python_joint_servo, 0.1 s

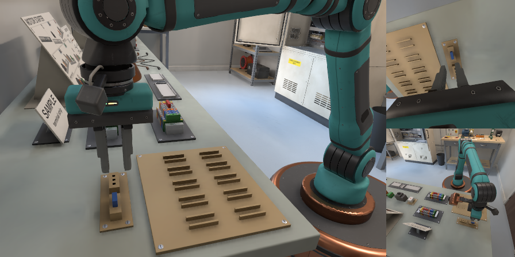R joints -8 27 71 0 82 108, 914 124 83, -1 -1 -100, 99 -16 0, 22. Camera 973 490 312, -42 -80 -42, -90 44 5
arm.servo_j([-0.146, 0.471, 1.238, -0.005, 1.434, 1.880])
arm.gripper.move(0.022)

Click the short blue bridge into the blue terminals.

arm.servo_j([-0.158, 0.492, 1.258, 0.000, 1.389, 1.891])
